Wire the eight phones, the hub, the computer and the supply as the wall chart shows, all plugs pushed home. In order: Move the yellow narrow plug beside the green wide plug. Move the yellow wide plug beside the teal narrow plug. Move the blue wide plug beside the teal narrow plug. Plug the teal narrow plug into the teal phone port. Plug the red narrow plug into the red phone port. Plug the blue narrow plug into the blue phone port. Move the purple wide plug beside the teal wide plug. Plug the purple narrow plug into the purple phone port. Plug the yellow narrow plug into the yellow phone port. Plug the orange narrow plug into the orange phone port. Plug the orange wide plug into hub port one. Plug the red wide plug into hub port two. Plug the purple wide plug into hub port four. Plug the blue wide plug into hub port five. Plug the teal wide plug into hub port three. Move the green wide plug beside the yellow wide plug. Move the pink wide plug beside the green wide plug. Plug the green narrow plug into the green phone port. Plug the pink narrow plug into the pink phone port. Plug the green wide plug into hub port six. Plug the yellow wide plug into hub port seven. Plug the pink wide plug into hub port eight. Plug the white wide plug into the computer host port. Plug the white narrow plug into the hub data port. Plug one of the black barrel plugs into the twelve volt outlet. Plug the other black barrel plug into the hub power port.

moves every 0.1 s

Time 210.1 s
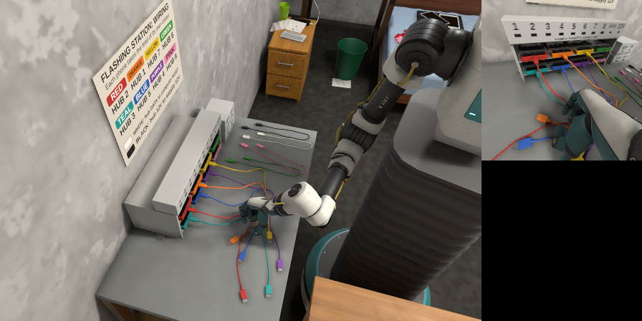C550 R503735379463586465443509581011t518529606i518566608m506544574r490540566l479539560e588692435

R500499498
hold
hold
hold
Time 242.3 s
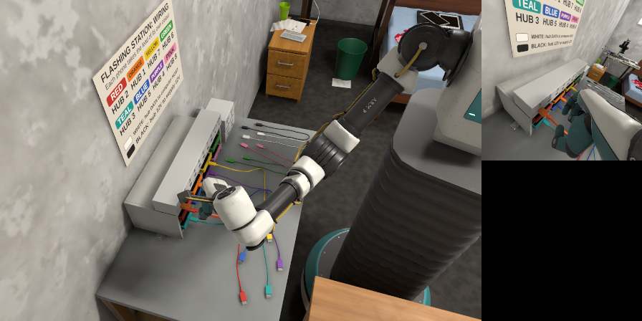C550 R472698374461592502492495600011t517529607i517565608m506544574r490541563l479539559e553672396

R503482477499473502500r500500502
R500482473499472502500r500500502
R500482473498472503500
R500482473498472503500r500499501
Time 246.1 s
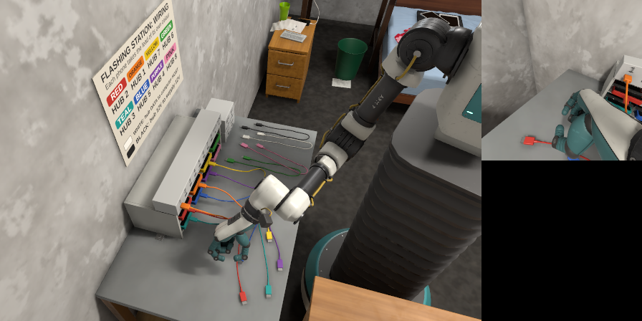C550 R492725346502586449400499495011t517529607i517565608m506544574r490540566l479539559e576689426

R516527487498484499500
R512519490499488500500
R508512494499492500500
R505505497
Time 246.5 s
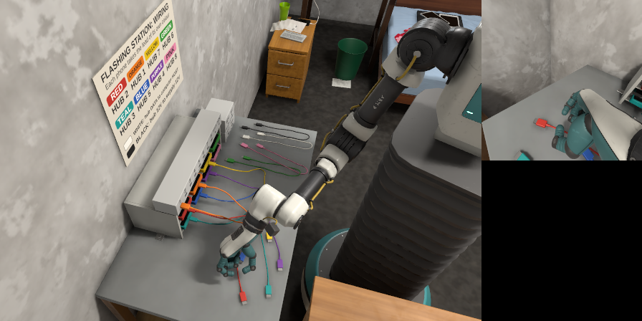C550 R497733342511585449402500478011t517529607i517565608m506544574r490540566l479539559e577689425

hold
hold
hold
R501499500
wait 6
R501499499
hold
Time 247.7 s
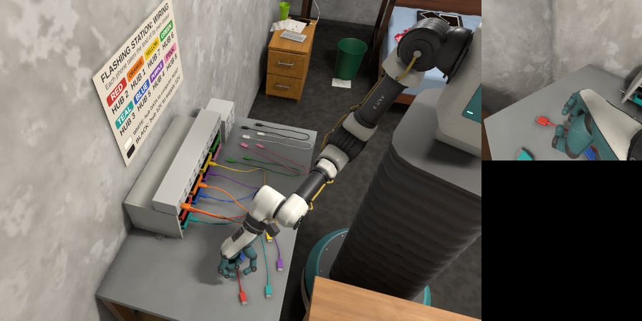C550 R497735341512585448403500477011t517529607i517565608m506544574r490540566l479539559e577690425

hold
hold
R502505494
R503511488500499500500
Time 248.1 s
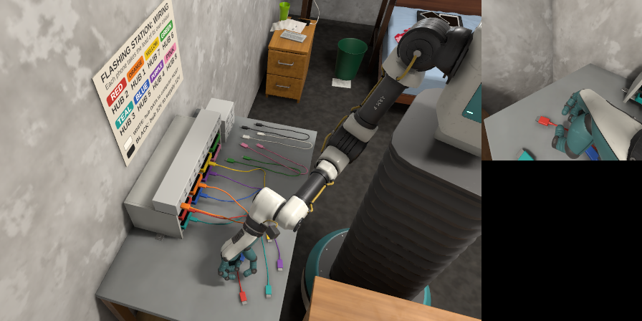C550 R498737340513585448403500476011t517529607i517565608m506544574r490540566l479539559e577690423

R504516485
R504517486
R504515490501500500500
R502510495
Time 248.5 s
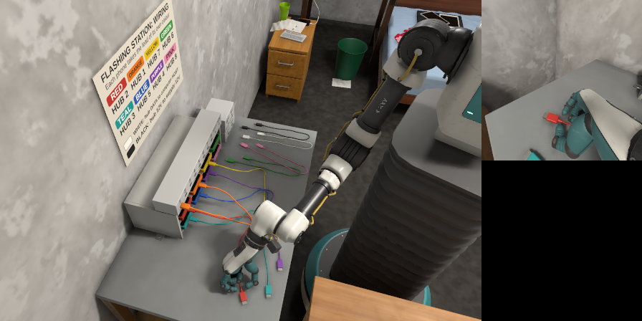C550 R499744335513585449403500476011t517529607i517565608m506544574r490540566l479539559e578689416

R501505499
hold
R501500501
hold
Rt500505500i501495500
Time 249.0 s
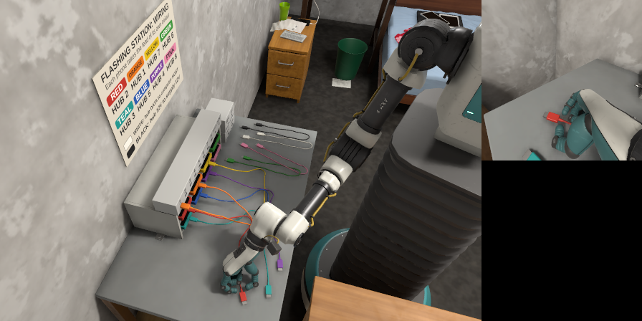C550 R499744335513585449403500476011t518529607i518565608m506544574r490540566l479539559e578689415

hold
Ri501495500
R501500500i500495500
Rt499502500i500495500
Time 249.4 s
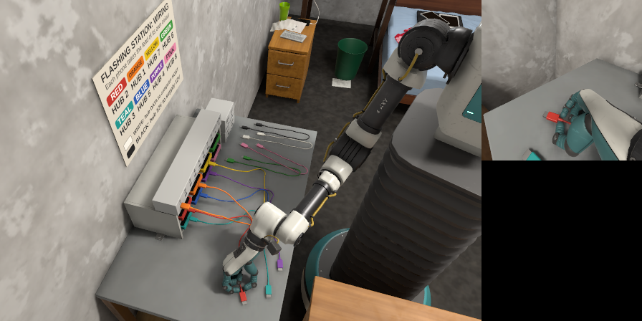C550 R499745335513585449403500476002t518533606i518558608m506544574r490540566l479539559e578689416

Rt499502500i500495500
Rt499503500i500495500
Rt499503500i500495500
Rt499503500
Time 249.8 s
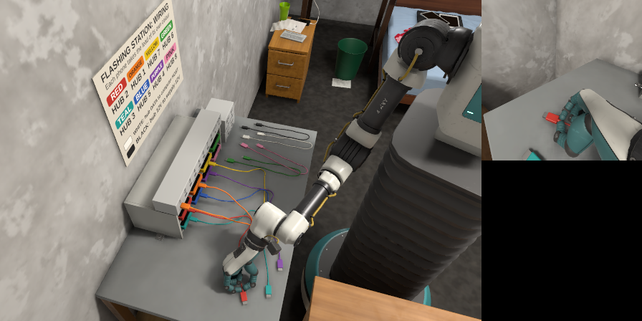C550 R499745335513585449403500476000t518536606i519552608m506544574r490540566l479539559e578689416

Rt499501500i500499500
Rt500503498i501496498m500500499r500500499l500500499
Rt500504498m500500498
Ri501495497m500500498r500501498l500500498
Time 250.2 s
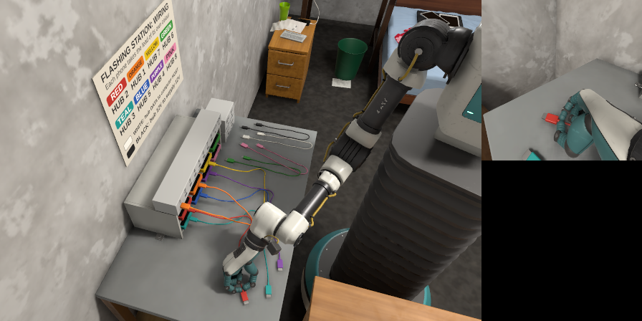C550 R499745335513585449403500476000t518537606i519552608m506544573r490540565l479539559e578689416

Rt500505498m500500498r500501498
Ri501494497m500500498l500501498
Rt500506497i501494496m500500498r500500498
hold
Rt500507496i501492495m500500499l501500499
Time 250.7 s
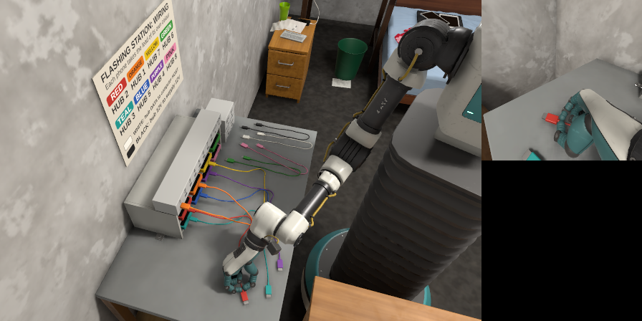C550 R499745335513585449403500476000t518537606i519552608m507544570r490541562l478540556e578689415

hold
Rt501509495i500491494m500500498r500501499
Rt501508497i496494496l500500499
Rt501504499i497496497m500500499r500500499
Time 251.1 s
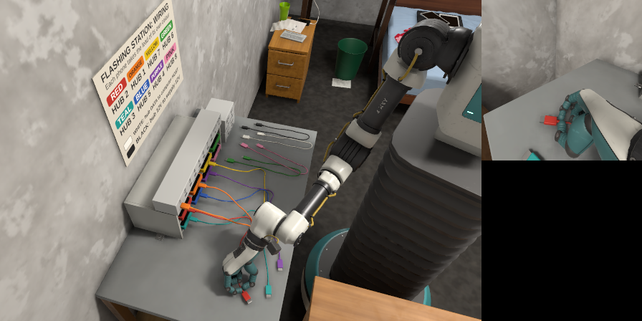C550 R499744335513585449403500476000t517538605i521552608m507544568r490541561l479540555e578689415

R502501501
Rt501505498i500493496m500500501
hold
R502500500t501506498i501492495
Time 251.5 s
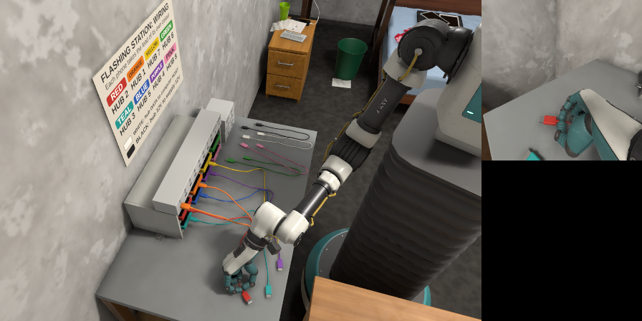C550 R499744335513585449403500476000t518538605i521552609m507544569r490541561l478540555e578689416

R502495500t500507497i500492494
R502489500500501500500
R502479502500503500500t501506497i498494496m500500499
R505472505500505500500t501507497
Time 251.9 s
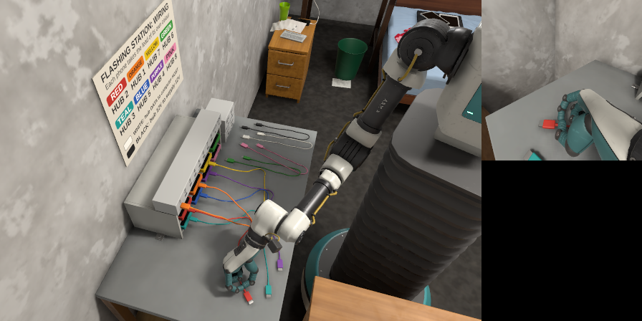C550 R499741335512585449403500478000t517540605i522549607m507544569r490541561l478540555e579690417

R510470511500511500500i499493496
R514470515500517500500t502508496i500492495
R514471518500519500500t502509496m500500499r500501499
R513471519500520500500t503510495i502492494l500501499
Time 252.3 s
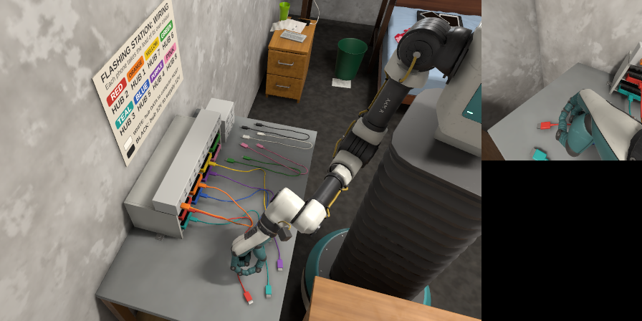C550 R503728341501585447400500498000t516540605i519549607m507544568r490541560l478540555e587692422

R510475520500521500500t503508496i502493495m500500497r500501498l500501498
R508478521500521499500t502503499i501498498r500501497
R505480521500520499500t501500500i500500499m500500497l500501498
R504482521500520499500i500500499m500501500r500500499l501500499
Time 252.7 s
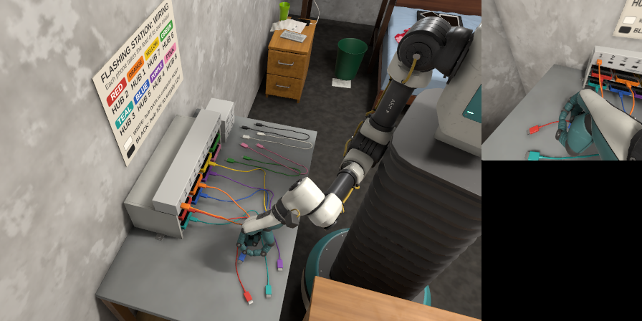C550 R506719350486585449404501528000t517540605i520550608m507544565r490543558l478541553e594693423

R504482521500521499500t501500500i500500499m500500502r500499501l501499501
R504482521500521498500r500499502
R504482520499520498500m500500502l500500502
R503482520499520499500r500500502l500500501
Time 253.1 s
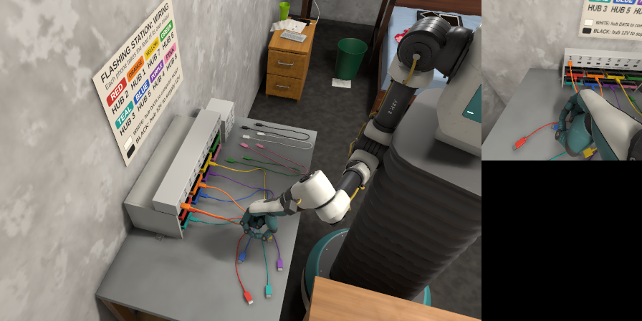C550 R507712360473585454417504555000t517539605i519551607m507544567r490541559l479540554e596694422

R503480520500522499500m500500501l500500501
R502480520500523499500
R493483518501524500500i500498500
R483489516502524501500i500498499
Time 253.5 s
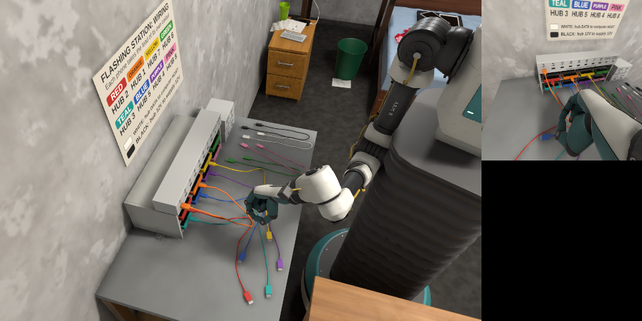C550 R506704369460585464439505579000t517539605i519551607m507544567r490542560l478540555e594693417

R478493515502523501500
R477495515502521501500
R478496514502521500500
R479496514502521500500
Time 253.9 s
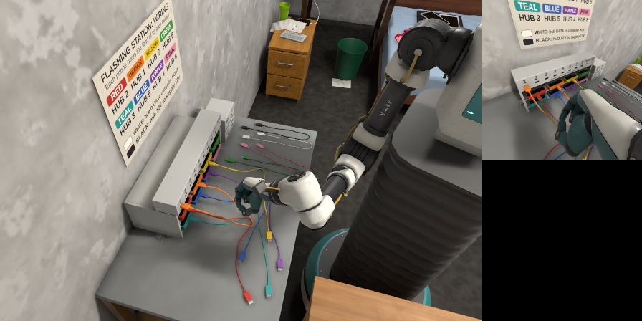C550 R496703376450585481467502594000t517539605i519551607m507544567r490542560l478540555e582690413

R480497512502520499500t501501500
R481499510502520498500
R481502508502520498500
R482504506501520497500
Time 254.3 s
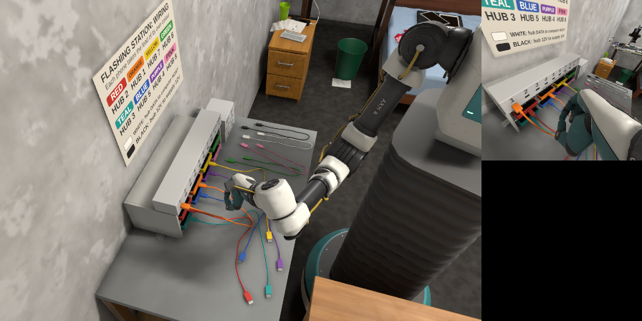C550 R487703381449586498496500600000t517539605i519551607m507544567r490542560l478540555e570684406

R483505505500520496500
R485504504500519496500
R488503504500514497500t500502500i500498499
R493502503499510498500
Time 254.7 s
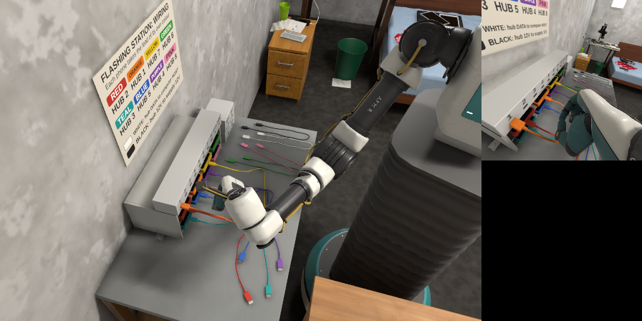C550 R480706384455589511522499597000t517539606i519551607m507544567r490542560l478540555e560676399

R497500502
hold
hold
Rt501501499
hold
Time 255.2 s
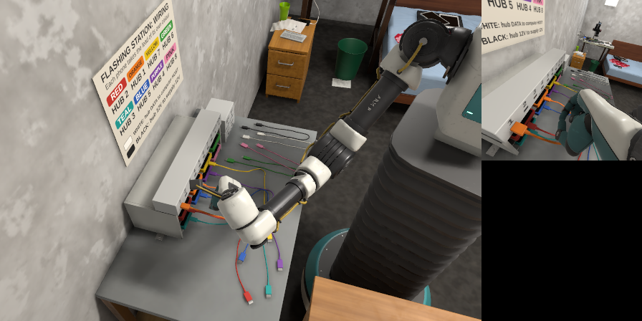C550 R479706384456589512527500596000t517539605i519551608m507544567r490542560l478540555e558674398

hold
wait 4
R506496499500495500500m500500501
R511493498500489500500t500498500i500502500m500500502r500499501l500500501
R516491497500484500500t500493501i499509500m499500505r500500502l501499503
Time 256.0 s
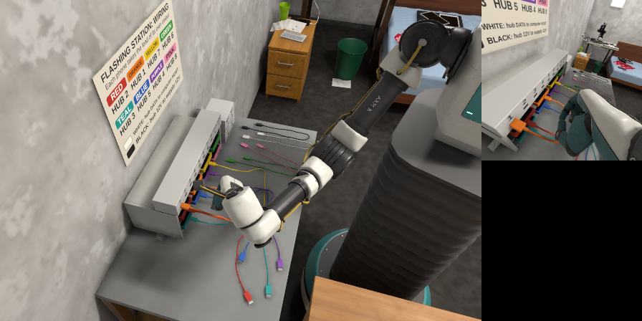C550 R481706383456589509519500598000t517539605i519551608m507544568r490541561l478540555e561677400

R518489496500481500500t500490502i498513500m499500505r499501503
R519490495500479500500m500499504r499500503l500499503
R517491493500477501500t500496500i499506500m500500502
R512494488500475501500l500500502
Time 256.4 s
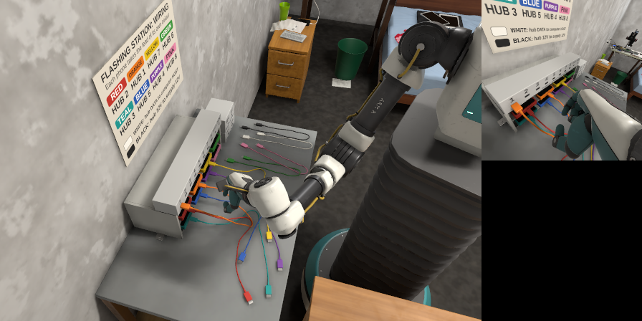C550 R488702380455589495489500599009t517529607i518564608m506543574r490541564l478539559e570684407

R508497484500473501500r500500501
R506498481500472501500
R506499481500472501500r500499501
R505499481499472501500
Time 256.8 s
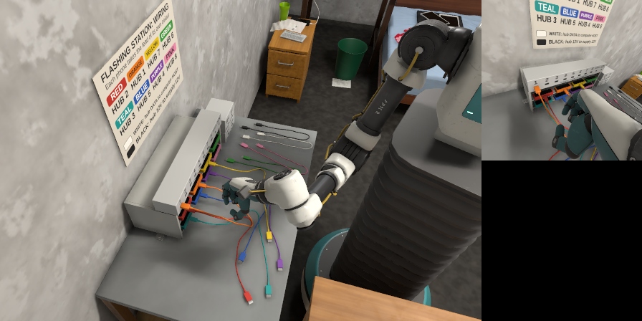C550 R490702372460589478451499587010t517529606i517565608m506544574r490541565l479539560e577688412

R505499480498471501500
R505498480498471501500
R505499481499472501500
R505499481499472501500
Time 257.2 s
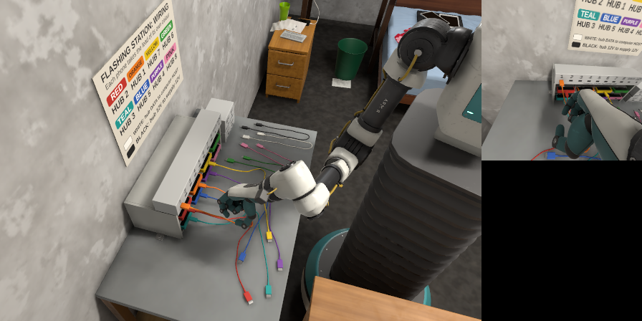C550 R492702364472588462420500560010t517529606i517565608m506544574r490540566l479539560e580690419

R505499480499471501500
R505498480498471501500
R505499480498472500500
R505499480499472500500
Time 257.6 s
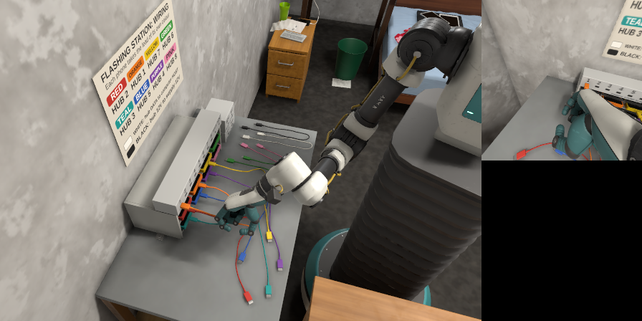C550 R495702355489587452402500522010t517529606i517565608m506544574r490540566l479539560e577690427

R505499479499471500500
R505500479498471500500
R504503480498472499500
R503516482499475499500
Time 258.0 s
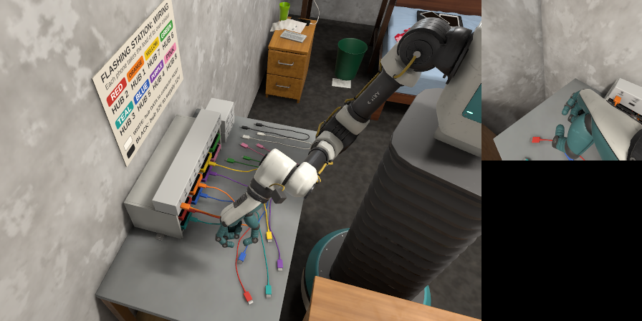C550 R497703347507587450401499485010t517529606i517565608m506544574r490540566l479539560e570687431

R502531485499479499500
R501545490499486499500
R500549495499492500500
R501548497500495500500
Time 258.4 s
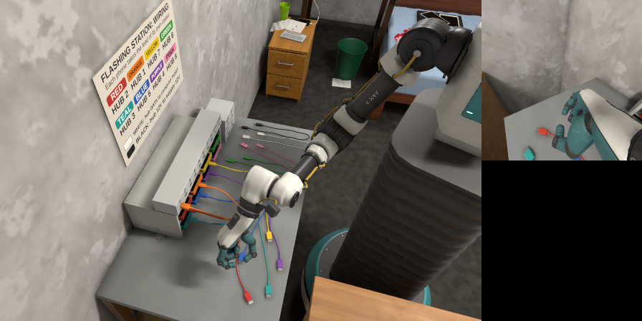C550 R498717342521586453409500460010t517529606i517565608m506544574r490540566l479539560e569686429

R501542498500497500500
R500531498500498500500
R501520499
R501509500
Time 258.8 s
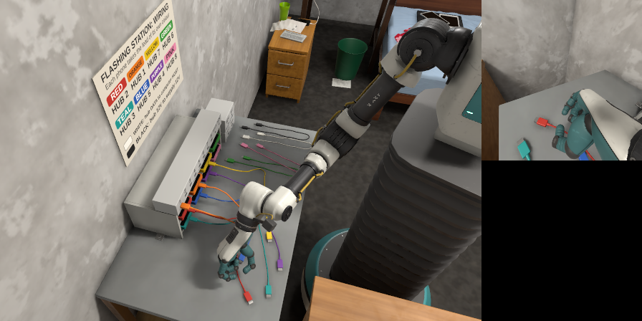C550 R498734341523586454411500455010t517529606i517565608m506544574r490540566l479539560e570687426

R501502500500500500500
hold
hold
hold
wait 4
